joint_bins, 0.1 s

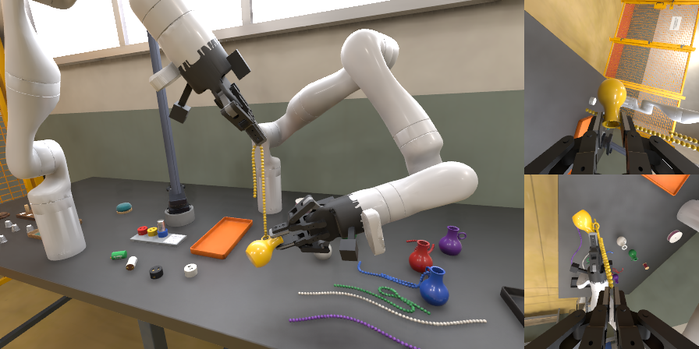R joints 46 28 18 73 -42 66 49, 471 139 353, 0 57 -82, -92 31 22, 4. L joints -17 61 -6 82 -48 92 -132, 493 182 147, -35 -89 -30, 6 -34 94, 24. Camera 883 -5 397, -90 34 -28, 36 93 -5

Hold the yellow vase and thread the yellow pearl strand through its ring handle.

127 130 126 135 125 120 134 0 128 128 128 128 128 128 128 0
